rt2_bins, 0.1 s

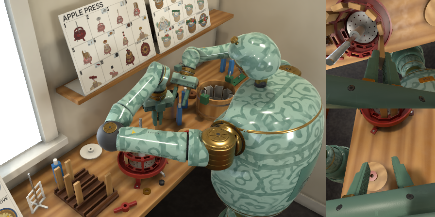R 442 -86 184, -17 64 -75, 96 27 1, 41. L 385 125 233, 0 1 -100, -51 -86 -1, 9. Base. Camera -287 916 1057, 51 -63 -59, -77 -63 1

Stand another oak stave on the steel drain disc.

0 128 128 128 128 128 128 161 128 128 128 128 128 128 255 128 128 128
